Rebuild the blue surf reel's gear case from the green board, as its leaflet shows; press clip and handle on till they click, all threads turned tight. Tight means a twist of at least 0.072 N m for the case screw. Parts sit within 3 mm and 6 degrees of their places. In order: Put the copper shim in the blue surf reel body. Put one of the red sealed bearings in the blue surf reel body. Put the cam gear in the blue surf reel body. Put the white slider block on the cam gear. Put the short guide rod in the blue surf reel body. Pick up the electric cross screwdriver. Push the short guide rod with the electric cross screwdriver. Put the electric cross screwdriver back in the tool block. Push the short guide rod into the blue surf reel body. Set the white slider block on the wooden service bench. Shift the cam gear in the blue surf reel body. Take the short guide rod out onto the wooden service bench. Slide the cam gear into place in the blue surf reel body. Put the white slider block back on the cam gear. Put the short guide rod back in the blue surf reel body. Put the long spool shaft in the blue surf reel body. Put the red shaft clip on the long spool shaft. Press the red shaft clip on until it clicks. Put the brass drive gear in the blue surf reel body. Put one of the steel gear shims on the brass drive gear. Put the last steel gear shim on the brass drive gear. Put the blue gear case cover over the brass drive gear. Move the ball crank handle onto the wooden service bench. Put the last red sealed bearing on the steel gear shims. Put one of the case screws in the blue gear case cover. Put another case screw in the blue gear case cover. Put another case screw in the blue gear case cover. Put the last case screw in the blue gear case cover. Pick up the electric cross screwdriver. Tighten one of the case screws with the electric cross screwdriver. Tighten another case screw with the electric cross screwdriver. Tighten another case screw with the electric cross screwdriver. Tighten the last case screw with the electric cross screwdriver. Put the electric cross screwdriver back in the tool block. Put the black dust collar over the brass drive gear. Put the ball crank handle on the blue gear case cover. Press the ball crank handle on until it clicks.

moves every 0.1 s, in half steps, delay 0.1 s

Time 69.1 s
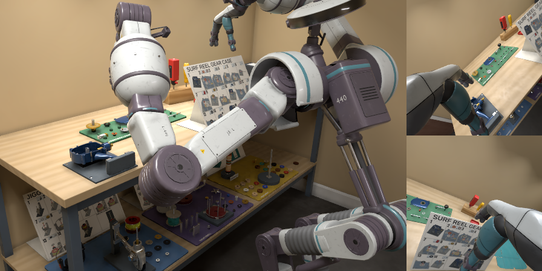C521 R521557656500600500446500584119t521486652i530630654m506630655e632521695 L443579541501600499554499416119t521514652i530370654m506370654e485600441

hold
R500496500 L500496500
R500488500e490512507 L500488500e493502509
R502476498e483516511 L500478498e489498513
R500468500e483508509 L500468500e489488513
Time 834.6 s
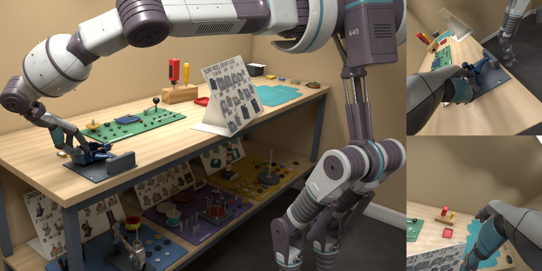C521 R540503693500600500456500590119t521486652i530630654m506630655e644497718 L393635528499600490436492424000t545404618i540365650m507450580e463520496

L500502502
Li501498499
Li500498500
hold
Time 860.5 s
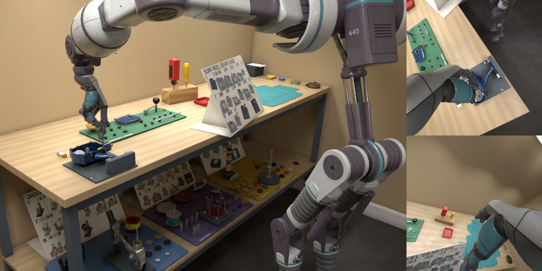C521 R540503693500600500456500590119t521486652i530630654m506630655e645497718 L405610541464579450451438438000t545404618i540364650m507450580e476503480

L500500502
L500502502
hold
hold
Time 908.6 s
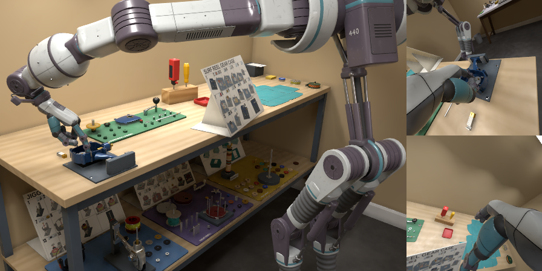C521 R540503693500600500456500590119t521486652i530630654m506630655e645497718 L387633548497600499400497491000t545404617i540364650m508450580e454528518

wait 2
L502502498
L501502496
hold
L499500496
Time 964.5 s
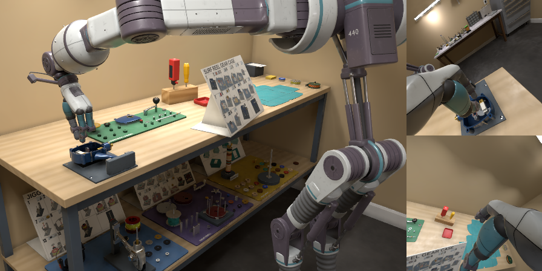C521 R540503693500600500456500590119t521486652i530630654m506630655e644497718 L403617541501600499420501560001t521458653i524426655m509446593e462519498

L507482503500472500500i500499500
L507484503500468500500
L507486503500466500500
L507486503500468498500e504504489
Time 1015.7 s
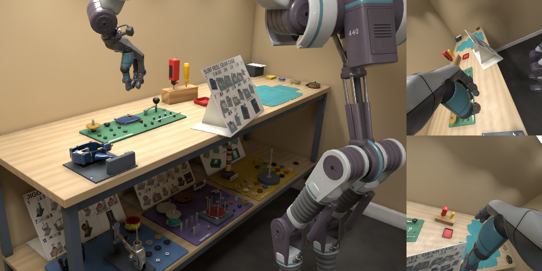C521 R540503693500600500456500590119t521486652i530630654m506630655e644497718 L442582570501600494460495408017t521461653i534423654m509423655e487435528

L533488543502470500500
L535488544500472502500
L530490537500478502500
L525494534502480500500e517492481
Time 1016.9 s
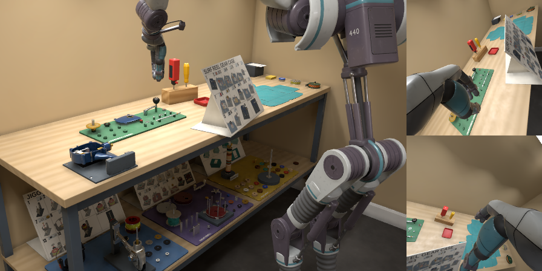C521 R540503693500600500456500590119t521486652i530630654m506630655e645497718 L462580602502600497520496402017t521461653i533423654m509423655e492433519

L534534593503464504500e409634448
L526540593503466504500
L521544590503470504500
L514544575502476502500
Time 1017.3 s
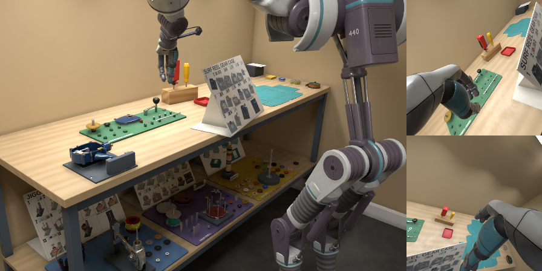C521 R540503692500600500456499590119t521486652i530630654m506630655e644497718 L469587621502600498545497411017t521461653i533423654m509423655e474458511

L507540560502482502500
L504538552503484504500
L502534544502486502500
L499528529502490502500
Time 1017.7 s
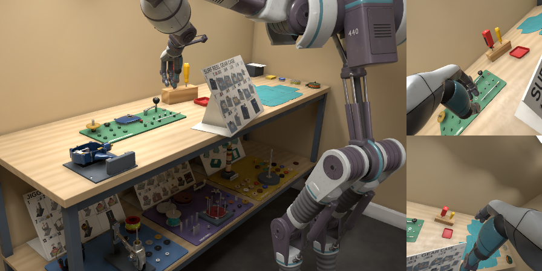C521 R540503693500600500456500590119t521486652i530630654m506630655e644497718 L471596635501600499558498419017t522461653i533423654m509423655e460488514

L498522519502494502500
L497518515502494502500e491540508
L499518515500494500500e490512522
L499516516500496500500e491486536
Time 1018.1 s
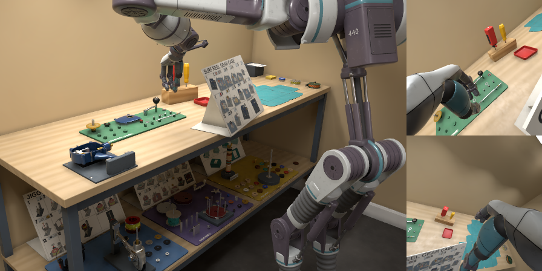C521 R540503693500600500456500590119t521486652i530630654m506630655e644497718 L470601640501600500563499423017t521461653i533423654m509423655e456505515

L499516518500496502500
L499520516500496500500
L499518516500496500500e493470546
L496522519502494500500e494466556
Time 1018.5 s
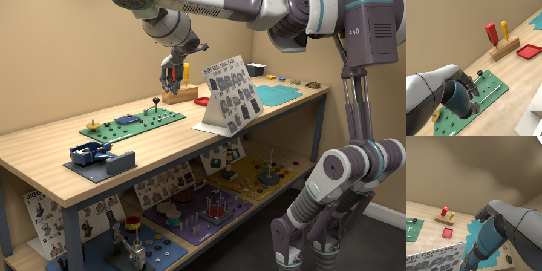C521 R540503693500600500456500590119t521486652i530630654m506630655e644497718 L470605643501600499566499425017t521461653i533423654m509423655e454500524

L492540530502490500500e494450597
L485564538500486500500e495452631
L479570549500486502500e495474631
L472584544500486500500e492514609
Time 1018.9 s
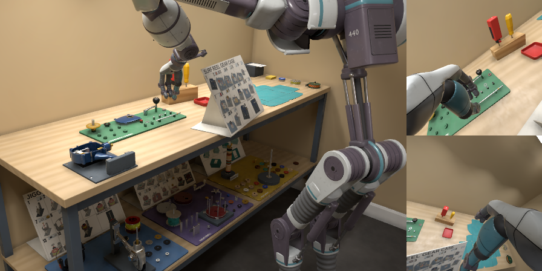C521 R540503692500600500456500590119t521486652i530630654m506630655e644497718 L468613649501600500571500430017t522461653i533423654m509423655e452490544

L472576532500488500500e492532575
L477550517e497528545
L487526505502496502500
L494508499
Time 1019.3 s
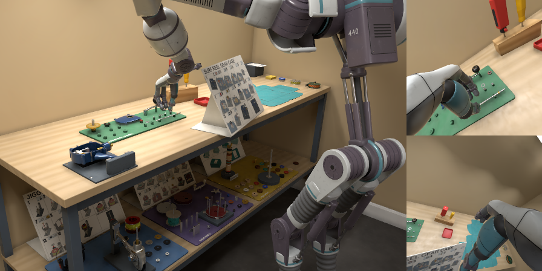C521 R540504693500600500456500590119t521486652i530630654m506630655e644497718 L462628657500600499577499436017t521461653i533423654m509423655e451494563

L498502498
hold
hold
hold
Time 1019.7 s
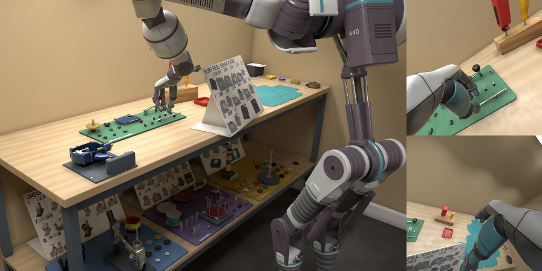C521 R540503693500600500456500590119t521486652i530630654m506630655e644497718 L462629657500600500577500437017t521461653i533423654m509423655e451495563

hold
L500500500
hold
L498512500
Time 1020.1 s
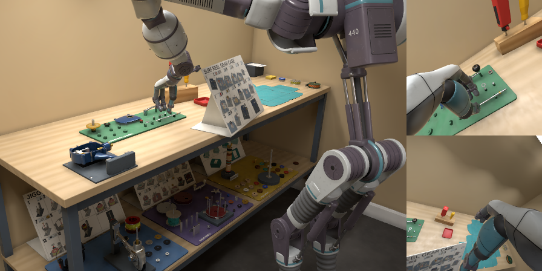C521 R540503693500600500456500590119t521486652i530630654m506630655e644497718 L461630657500600500577500437017t521461653i533423654m509423655e451495563

L497534496500498500500
L497544496500496500500
L498536498
L498522500
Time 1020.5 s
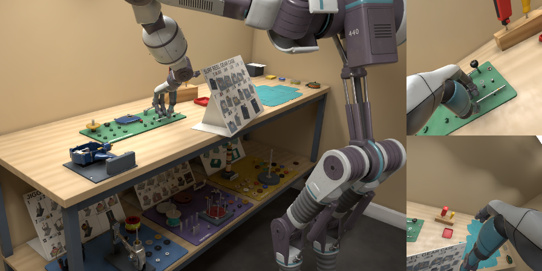C521 R540503693500600500456500590119t521486652i530630654m506630655e644497718 L461636656500600500578500438017t521461653i533423654m509423655e450499566

L502512500
hold
hold
hold
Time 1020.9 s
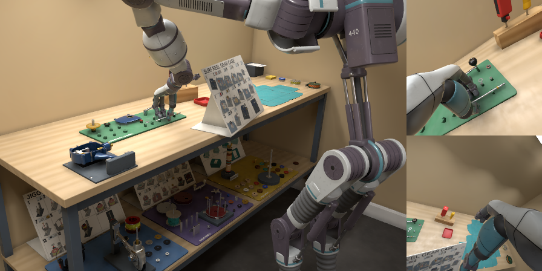C521 R540503693500600500456500590119t521486652i530630654m506630655e644497718 L461638656500600500579500438017t521461653i533423654m509423655e450501567

Lt500496500i500503500m500504500
Lt500495500i500504500m500505500
Lt500495500i500504500m500505500
Lt500495500i500504500m500505500
Lt500495500i500504500m500505500
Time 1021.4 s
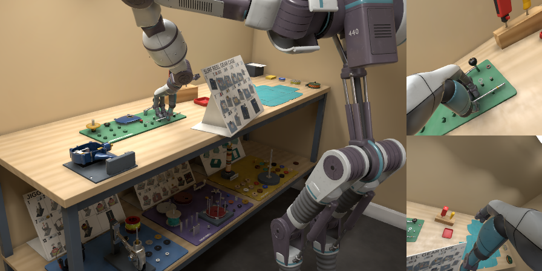C521 R540503693500600500456500590119t521486652i530630654m506630655e644497718 L461638656500600500579500438009t522457653i534427654m509427655e450501567

Lt500495500i500505500m500505500
Lt500495500i500505500m500503500
Lt500500499i500503500m500500499
Lt500495498i500501499m500503498
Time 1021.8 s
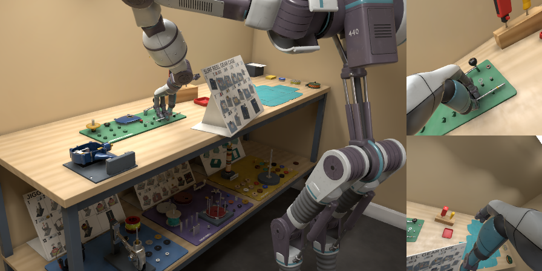C521 R540503693500600500456500590119t521486652i530630654m506630655e644497718 L461638656500600500578500438002t522453654i534431655m509431655e450501567

Lt501491496i499503498m499505497
Lt501488496i499504498m499507497
hold
L500498500
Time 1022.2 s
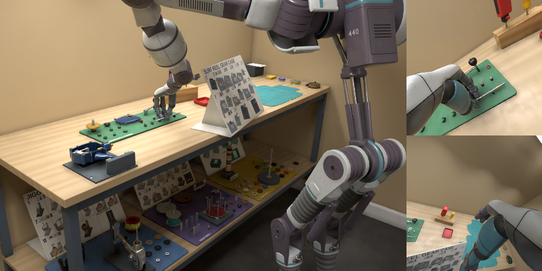C521 R540503693500600500456500590119t521486652i530630654m506630655e644497718 L461638656500600500579500438000t522452653i534431654m509431654e450501567

L500492500t501490497
L500484500
L500476500
L498468500
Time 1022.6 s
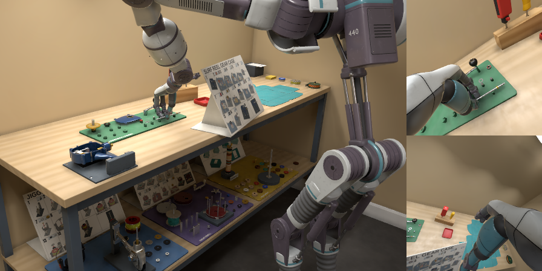C521 R540503693500600500456500590119t521486652i530630654m506630655e644497718 L461637656500600500578500438000t522452653i534431654m509432654e450500566

L498464498e504472487
L500470500e502474491
L500484502e501488496
L500496500
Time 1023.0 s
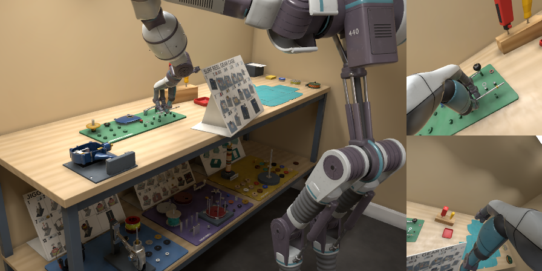C521 R540503693500600500456500590119t521486652i530630654m506630655e644497718 L461630656500600501578501438000t522452653i534431654m509432654e451495563

Li499505498m500505498
L500500500
hold
hold
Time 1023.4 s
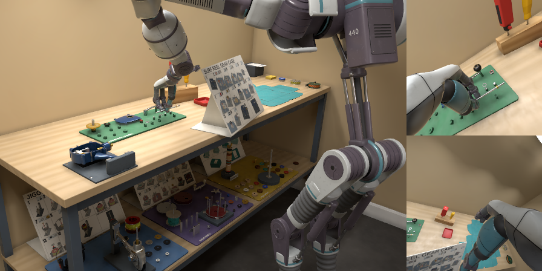C521 R540503693500600500456500590119t521486652i530630654m506630655e644497718 L461629656500600500579500438000t522452653i534431654m509432654e451495563

L486496501500502500500
L471496497
L463494487500502500500
L458494473
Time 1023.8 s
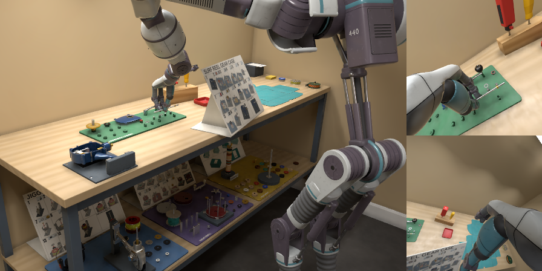C521 R540503693500600500456500590119t521486652i530630654m506630655e644497718 L458629656500600500578500437000t522452653i534431654m509432654e451494561

L453492458500502500500
L453492444
L453492434500502500500e505506409
L456492429
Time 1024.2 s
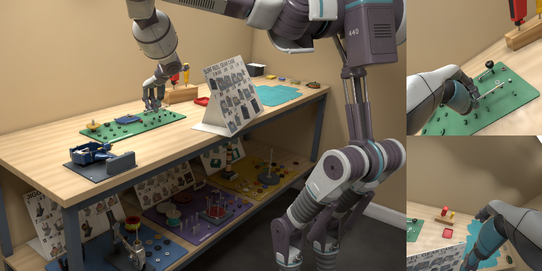C521 R540503693500600500456500590119t521486652i530630654m506630655e644497718 L448627648500600500577500436000t522452653i534431654m509432654e451495547

L465492433e511524400
L472496440e513512420
L475496446e513474463
L476498439498502500500e515440493
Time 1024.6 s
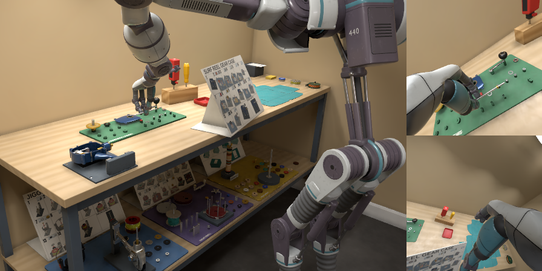C521 R540503692499600500456499590119t521486652i530630654m506630655e645497718 L441626634500600501576500435000t522452653i534431654m509432654e453498527

L470488426e521408504
L467492404e525418493
L467490394e529438470
L471492393e530452456
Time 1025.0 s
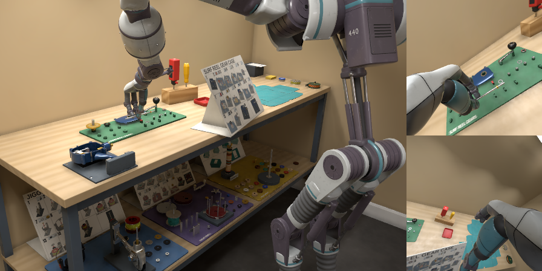C521 R540503693500600500456500590119t521486652i530630654m506630655e645497718 L435625618500600500576500435000t522452653i534431654m509432654e457484525

L476496397498502500500e530462454
L482496404
L489496409
L496496415
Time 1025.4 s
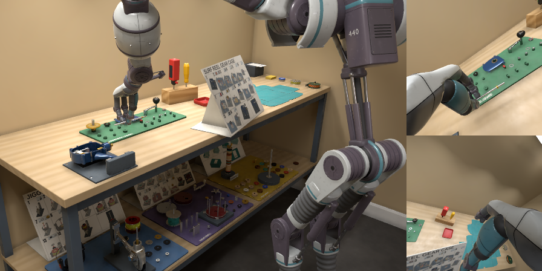C521 R540503692500600500456500590119t521486652i530630654m506630655e644497718 L430624596500600501575500434000t522452653i534431654m509432654e464476514

L503498422
L512500433
L518502446
L521502461
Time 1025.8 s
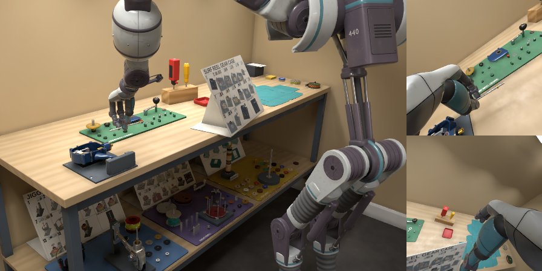C521 R540503693499600500456500590119t521486652i530630654m506630655e644497718 L431623578500600500575501434000t522452653i534431654m509432654e472473500

L519502480
L511502492e501492504
Le498494509
hold
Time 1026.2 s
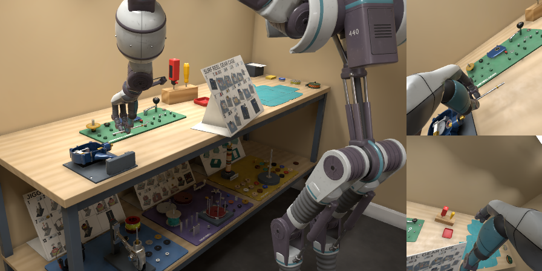C521 R540503693500600500456500590119t521486652i530630654m506630655e644497718 L434623574500600500575500434000t522452653i534431654m509432654e473472499

hold
L502500500
hold
hold
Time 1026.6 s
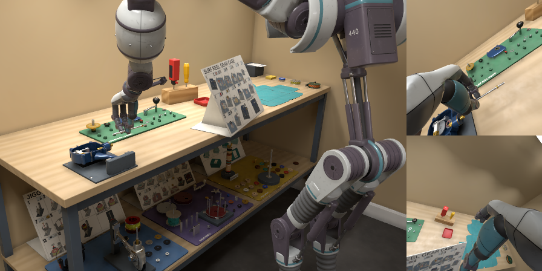C521 R540503693500600500456500590119t521486652i530630654m506630655e644497718 L434623574500600500575500434000t522452653i534431654m509432654e473472499

hold
L501520496
L505538493
L505540493
